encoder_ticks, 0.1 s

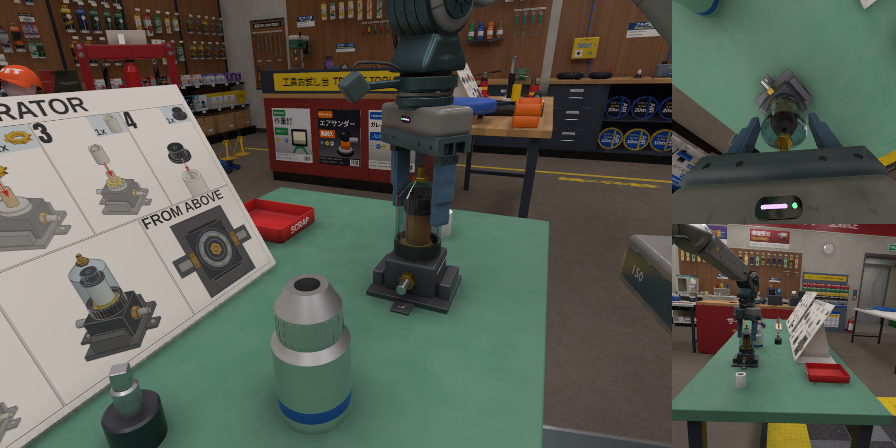R joints 37 39 71 104 -40 67 -170, 522 110 919, 0 0 -100, 61 -79 0, 70. Torso joints 411. Camera 518 579 1085, 21 -90 -38, -98 -22 -3
2469,2487,2859,3234,1595,2814,108,70,411

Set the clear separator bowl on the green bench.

2464,2482,2850,3234,1599,2811,134,70,411
